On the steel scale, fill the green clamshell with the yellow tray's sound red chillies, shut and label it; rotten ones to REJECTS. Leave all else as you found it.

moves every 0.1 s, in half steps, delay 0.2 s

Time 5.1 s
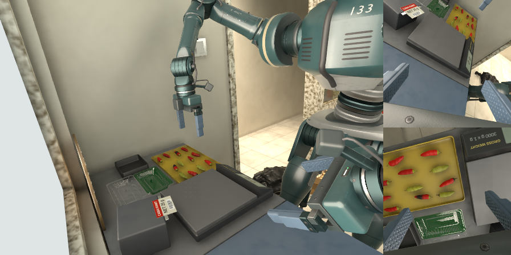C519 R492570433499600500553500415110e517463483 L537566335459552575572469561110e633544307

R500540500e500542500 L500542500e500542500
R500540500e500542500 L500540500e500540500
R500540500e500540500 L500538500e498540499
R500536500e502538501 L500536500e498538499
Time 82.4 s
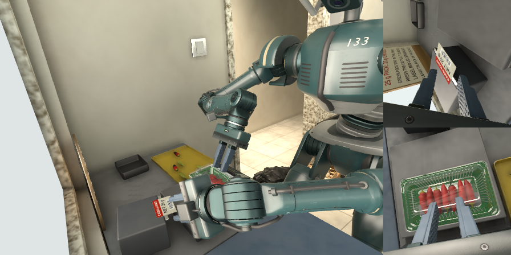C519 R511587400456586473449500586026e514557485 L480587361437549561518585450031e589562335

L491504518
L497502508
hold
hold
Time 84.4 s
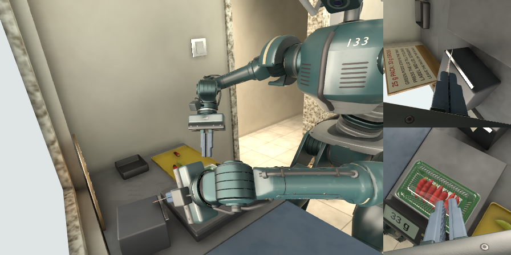C519 R502578406490586451402500519007e516541507 L478580363438549561519585450000e587559334

R494496505500476500500
hold
R500500500
hold
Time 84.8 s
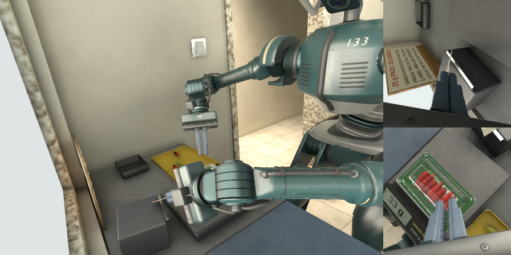C519 R501577407499586450400500502007e517540508 L479580363438549561519585450000e587560334

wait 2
L519478521497496500500e522506477
L541460545496490499500
L561460562494488498500
L568472570495488496500
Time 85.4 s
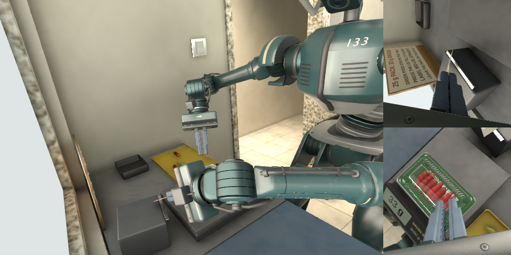C519 R501577407499586450400500502007e517540508 L483576368436551558520584449000e592561330

L573486576495490496500
L575494577497490498500
L573500576497488498500
L567502571495488496500
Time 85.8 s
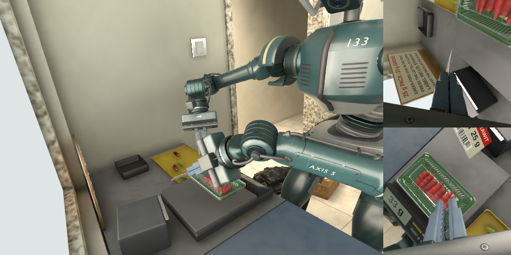C519 R501577407499586450400500502007e517540508 L496573381433554551526581448000e600566326

L558502563495490496500
L546502549496494499500
L527502527
L510500510500498500500
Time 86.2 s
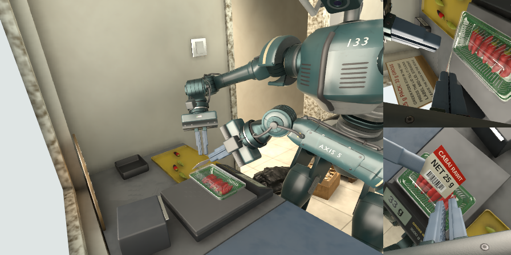C519 R501577407499586450400500502007e517540508 L509573395430557544531579448000e603572330

hold
L498500499
L500502497
L506510492
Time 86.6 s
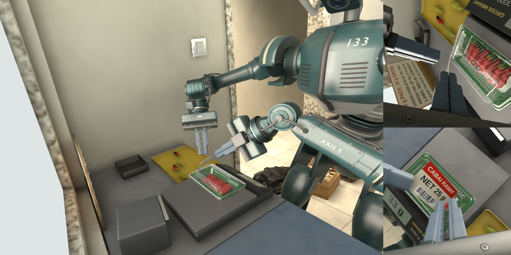C519 R501577407499586450400500502007e517540508 L512573397430557543532579448000e603572330

R501502498 L512520487
R504508491 L513528485500502500500
R509516482 L512530487
R513522475 L508532489
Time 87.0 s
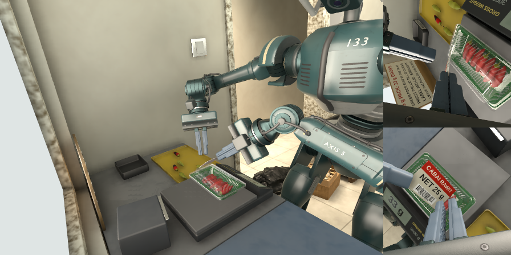C519 R501578407499586450400500502007e516541507 L513576395430557543532579448000e607574329

R513522475500498500500 L506532492
R512524477 L505532494
R509526482 L504530495
R507528488 L502518497
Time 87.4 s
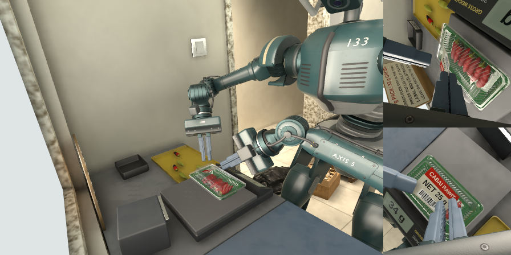C519 R504583402499586450400500501007e515544503 L515583393430557543532579447000e612576328

R504526495
R501518498
hold
hold
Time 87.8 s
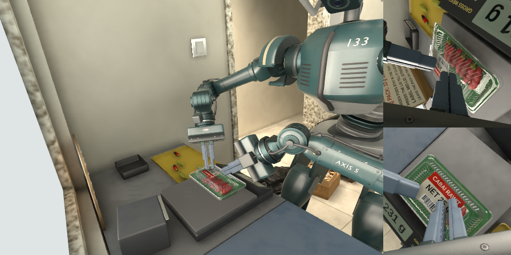C519 R505587400499586449400500501007e516546502 L515585392430557543531579447000e613576328

R500508500 L499500502500500497510
R500510500 L498498503500500497509
R500510500501500496500 L498496503500500500500
R500510500500500493500e498496499 L500498500
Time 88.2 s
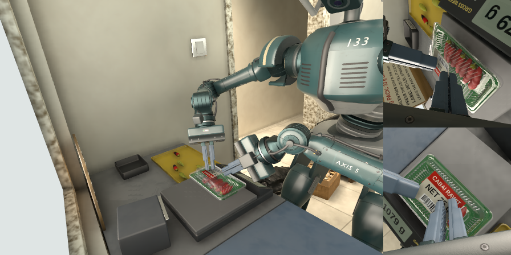C519 R505587400499586449400500501007e516546502 L515585393430557543532579447009e612576328

R500510500502500494500 L511494488
L526488472e524486471
R500510500502500507500 L544478450e544480453
R500510500502500514500 L555470439e559474444
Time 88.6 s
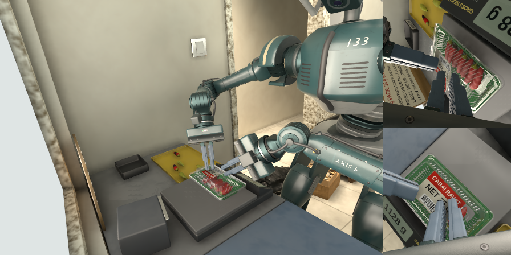C519 R504587400502586449400502501006e515546502 L518584390430557543532579447008e615575326

L565466431e571466441
R500508500 L569462429
R500500500501500498500 L569460429
R502490497501500496500 L568462428
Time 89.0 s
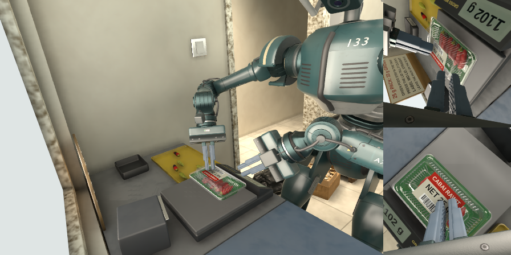C519 R504587400496586450400496501007e515546502 L529578378430557543531579447008e629568314

R510490483500500493500 L563464435
R520496470500500493500 L555468446
R516510475500500493500 L532482467
R506516489
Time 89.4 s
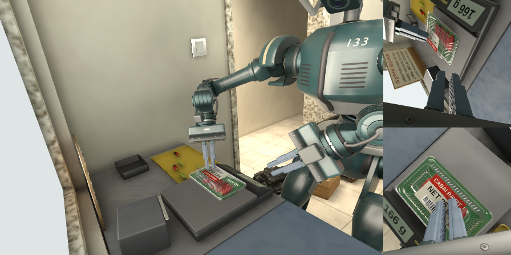C519 R506586397500587450400500501007e514546498 L543570364430557543531579447008e647557305

R500514500 L500500500
R499510502500500503500
R499510502501500508500
R499508502502500511500
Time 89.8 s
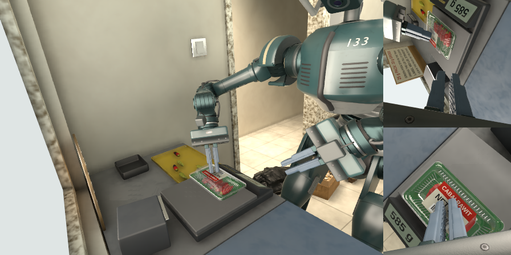C519 R507587395501586449400501501006e514547497 L546568362430557543531579447008e649555304

R502500501501500506500
R501490498501500498500
R510490483500500493500
R518496469500500493500
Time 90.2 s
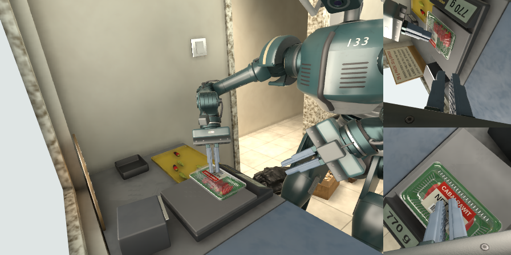C519 R508587395497586450400497501007e514547497 L546568361430557543532579447008e649555304

R516510475500500493500
R507518490
hold
R500510503500500503500
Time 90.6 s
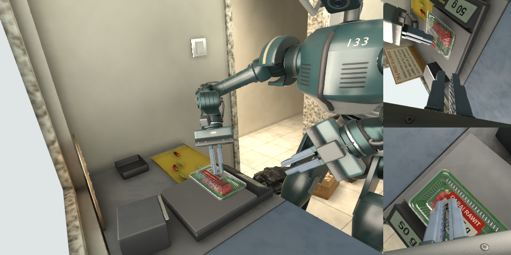C519 R510587390501586449400502501006e513549493 L546568361430557543531579447008e649555304

R502510501502500507500
R502508501503500510500
R502500501
R500490503501500498500
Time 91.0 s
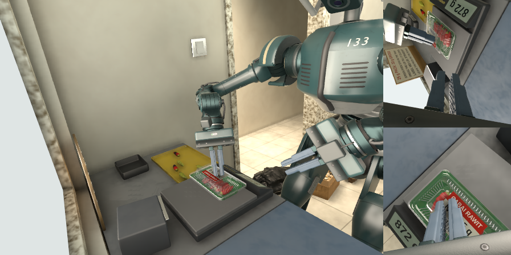C519 R510587390497586449400497501006e513549493 L546568362430557543531579447008e649555304

R498472503
R495460506500500497500
R496472505
hold
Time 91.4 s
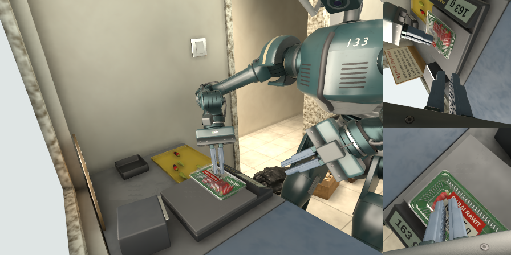C519 R510583391498586450400498501007e512547493 L546568361430557543531579447008e649555304

hold
hold
R487506525500522500515 L500500500500500500540
R474510548500544500500 L500500500500500500540
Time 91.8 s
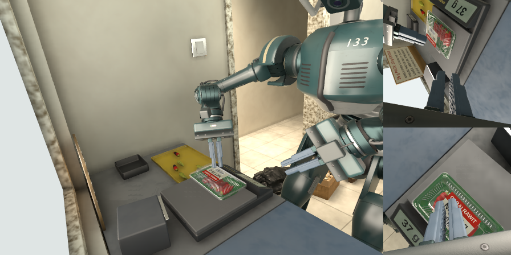C519 R510581391498586450400499501007e512547493 L546568361430557543531579447008e649555304

R469512562498556499500 L500500500500500500540
R470512560498556499500 L500500500500500500540
R468512561500554500500 L500500500500500500532
R466510562502556501500 L500500500
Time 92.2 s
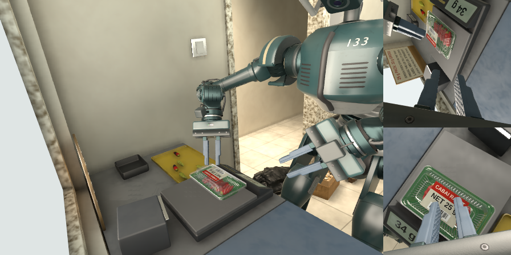C519 R504583403481586453407500536022e516546503 L546568361430557543531579447037e649555304

R469512562502556501500
R472512561500556500500e515488531
R470512565500556500500
R470512565500556500500
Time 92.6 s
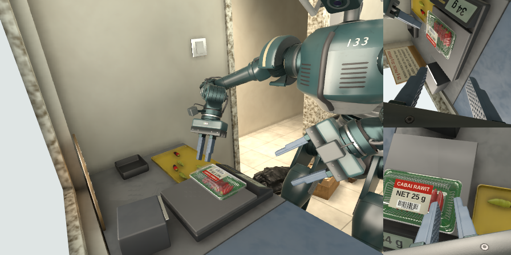C519 R498585414466586462425499566022e519544511 L546568361430557543531579447060e649555304

R472512564500554500500
R472512564500554500500
R472510564502556501500
R474512565502556501500
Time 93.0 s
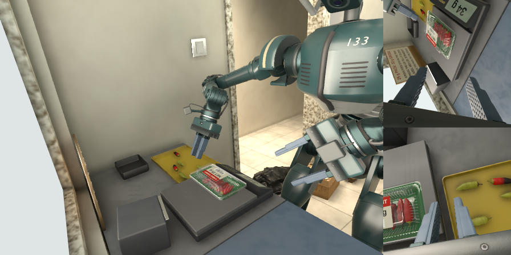C519 R492587428454586478457500590022e522542515 L546568361430557543531579447060e649555304

R474512565500556500500
R474512565500554500500
R474510565500556500500
R477512565500554500500
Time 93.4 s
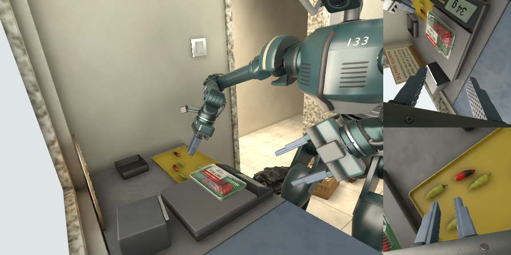C519 R487590442449586498497500600022e524542518 L546568361430557543531579447060e649555304

R477512568500556500500
R479512566502556501500
R480514565502556501500
R479516562500554500500
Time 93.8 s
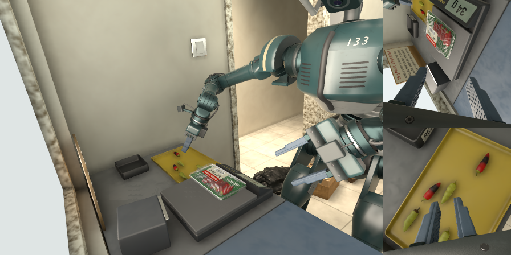C519 R481593458453586521541500591022e525542519 L546568361430557543531579447060e649555304

R481520556500552500500e497500498
R487524545500548500500
R493516527502530501500
hold
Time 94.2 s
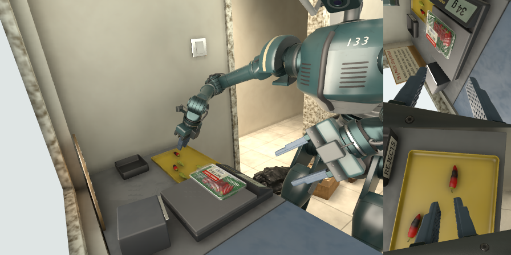C519 R478596468463586535569500572022e525542519 L546568361430557543531579447060e649555304

hold
hold
R488512513500500500504
R477524528
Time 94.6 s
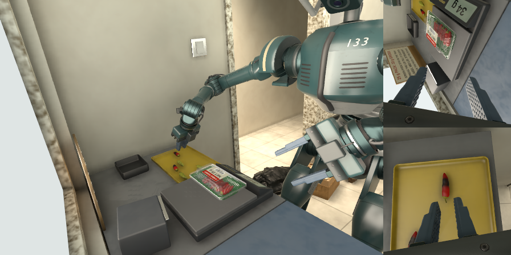C519 R477598471466586539576500565022e525543518 L546568361430557543531579447060e649555304

R472534534500502500500
R476534529
R481532523
R485528517
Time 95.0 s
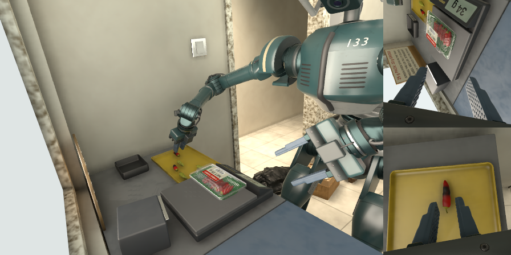C519 R472604476466586539576500565026e526543520 L546568361430557543531579447060e649555304

R492516507
R499506502
hold
hold
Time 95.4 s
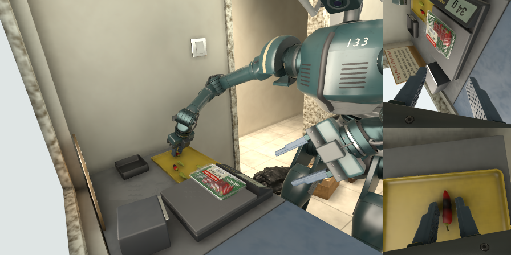C519 R470608479466586539576500565026e526543520 L546568361430557543531579447060e649555304

R500500500500500500485
hold
hold
hold
R500494500
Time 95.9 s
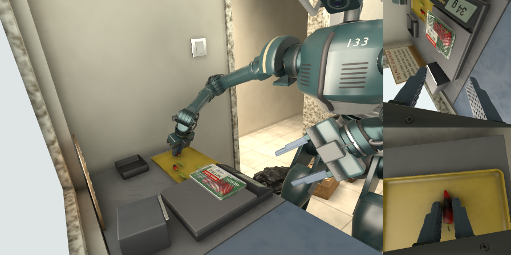C519 R470608479466586539576500565014e526543520 L546568361430557543531579447060e649555304

R498464499498492499497
R491434496500482500500
R457436484500468500500
R420456471500456500500
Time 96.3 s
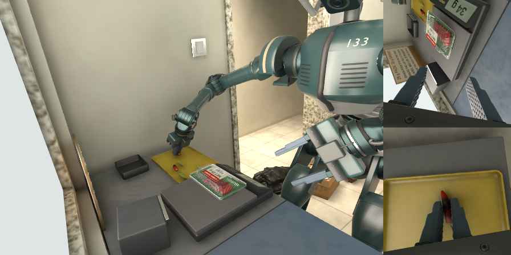C519 R470603479465586537574501568013e527540522 L546568361430557543531579447060e649555304

R396476463500450500500
R392488460500448500500
R391494459499448502500
R391496459499448502500
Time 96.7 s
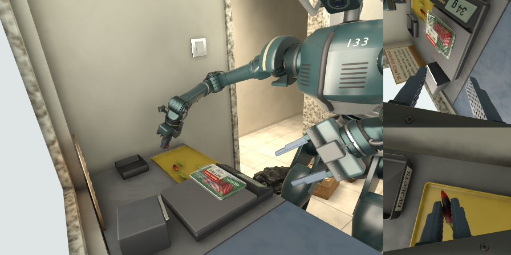C519 R451594472454586523545500589013e523541517 L546568361430557543531579447060e649555304

R399498462499452502500
R406500466500454503500
R424504471500462503500
R442510477500470503500
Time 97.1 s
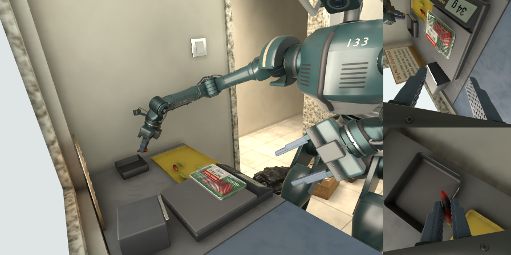C519 R432593465449586507515500599013e517544507 L546568361430557543531579447060e649555304

R470508487500482500500
R491504496500494500500
R498500499
hold
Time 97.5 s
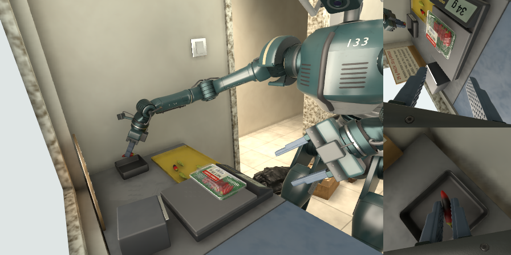C519 R422595461449586498497500600013e514545501 L546568361430557543531579447060e649555304

R500506500
R500528500
R500550500
R500560500
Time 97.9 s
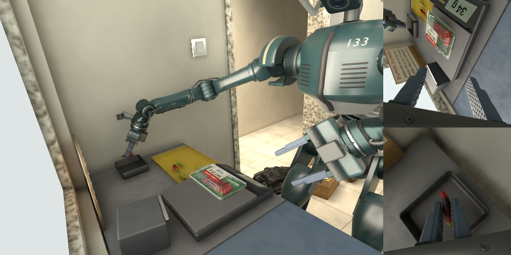C519 R422595461448585498497500600013e514545501 L546568361430557543531579447060e649555304

R500550500
R500530500
hold
hold
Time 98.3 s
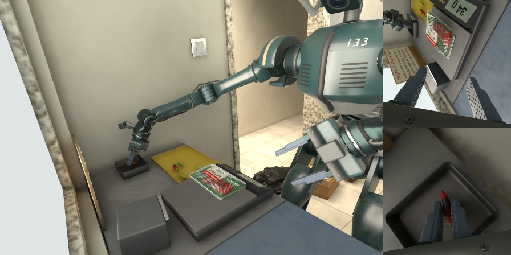C519 R422606461448586498497500600013e515549498 L546568361430557543531579447060e649555304

hold
hold
R500498500500500500509
hold
hold
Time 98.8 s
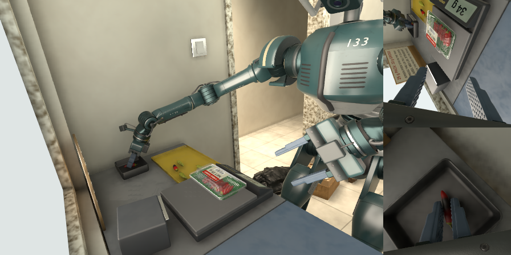C519 R422607461448586498497500600015e515549498 L546568361430557543531579447060e649555304

hold
R500494500
R500466503500508500500
R504434501500518500500
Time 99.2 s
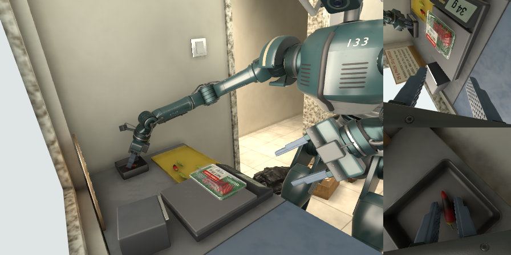C519 R422606461448586499498500600022e515549498 L546568361430557543531579447060e649555304

R531430488500532500500
R563448475500544500500
R587474467500550500500
R597492462500552500500e501506496
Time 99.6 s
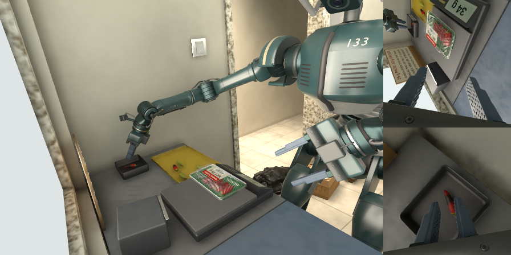C519 R430593457449585511523501597022e515546501 L546568361430557543531579447060e649555304

R602504459501552498500
R604508457501552498500
R605510456501552498500e495520464
R602508459500552500500e487504463
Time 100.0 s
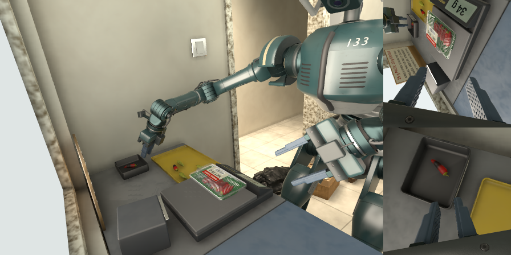C519 R449593450455585527553501585022e515548498 L546568361430557543531579447060e649555304

R600508459500550500500e483490463
R590512462501546498500e482488460
R573518469500538497500e487492463
R554524478500530497500e491498471
